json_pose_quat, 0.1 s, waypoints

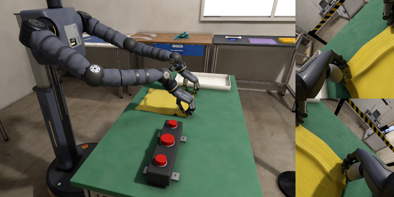R 725 -128 12, 2 1 -100, 100 2 2, 1, tips 16 43 120, 20 58 123, 4 61 123, -12 63 122, -28 65 109. L 753 91 14, 1 -1 -100, -97 25 -1, 12, tips 16 -34 123, 21 -60 124, 4 -62 124, -12 -65 122, -28 -67 109. Base. Camera 717 -1027 542, -17 87 -46, 98 18 -3
{"right": {"position": [0.725, -0.128, 0.012], "rotation": [0.003, 0.700, 0.714, 0.007], "gripper": 0.001, "thumb": [0.016, 0.043, 0.120], "index": [0.020, 0.058, 0.123], "middle": [0.004, 0.061, 0.123], "ring": [-0.012, 0.063, 0.122], "little": [-0.028, 0.065, 0.109]}, "left": {"position": [0.753, 0.091, 0.014], "rotation": [0.004, -0.610, 0.792, -0.006], "gripper": 0.012, "thumb": [0.016, -0.034, 0.123], "index": [0.021, -0.060, 0.124], "middle": [0.004, -0.062, 0.124], "ring": [-0.012, -0.065, 0.122], "little": [-0.028, -0.067, 0.109]}, "base": [0.000, 0.000, 0.000]}

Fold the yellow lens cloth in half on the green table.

{"right": {"position": [0.728, -0.128, 0.011], "rotation": [0.008, 0.698, 0.716, 0.005], "gripper": 0.024, "thumb": [0.015, 0.029, 0.124], "index": [0.021, 0.068, 0.126], "middle": [0.004, 0.067, 0.127], "ring": [-0.012, 0.065, 0.122], "little": [-0.028, 0.067, 0.109]}, "left": {"position": [0.755, 0.091, 0.012], "rotation": [0.000, -0.608, 0.794, -0.003], "gripper": 0.030, "thumb": [0.014, -0.025, 0.125], "index": [0.022, -0.070, 0.127], "middle": [0.004, -0.066, 0.126], "ring": [-0.012, -0.064, 0.122]}}
